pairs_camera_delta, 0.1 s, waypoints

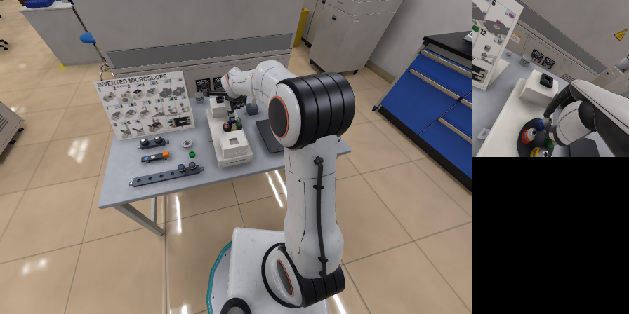R -24 -219 900, -1 59 81, 1 -81 59, 4, tips 12 48 177, 30 83 178, 10 63 98, -14 59 87, -31 57 79. Base. Camera 1434, 0 -60 -80

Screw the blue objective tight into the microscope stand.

position x=+0 y=+0 z=+0 rotation rx=-0.7 ry=+0.3 rz=-0.3 grip=-4 thumb thumb_x=+10 thumb_y=+3 thumb_z=-1 index index_x=-7 index_y=-4 index_z=-1 middle middle_x=+0 middle_y=+0 middle_z=+0 ring ring_x=+0 ring_y=+0 ring_z=+0 little little_x=+1 little_y=+0 little_z=-1
